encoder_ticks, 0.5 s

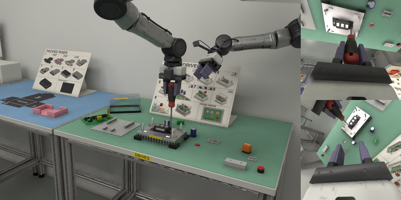R joints 36 32 -68 95 -99 50 -34, 428 -25 1107, -6 72 -69, 96 -14 -23, 42. L joints 65 35 -112 105 57 -64 -156, 388 151 1062, -1 2 -100, -86 -52 0, 33. Torso joints 691. Base. Camera -542 782 1349, 83 -48 -28, -49 -87 1
2459,2409,1271,3131,917,2616,1657,42,2783,2443,771,3243,2698,1323,270,33,691,0,0,2048

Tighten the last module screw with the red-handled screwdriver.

2459,2409,1271,3131,917,2616,1657,42,2729,2466,855,3255,2680,1271,624,20,691,0,0,2048
